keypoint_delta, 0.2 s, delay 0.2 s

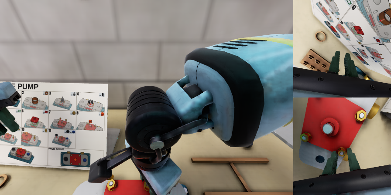R 6 307 114, 0 100 0, -61 0 79, 26. L -386 222 205, 0 100 1, 87 0 50, 14. Base. Camera 408, 0 51 86, 100 0 0

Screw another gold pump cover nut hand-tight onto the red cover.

R499500499509500509493500493 L500500500 B500500500
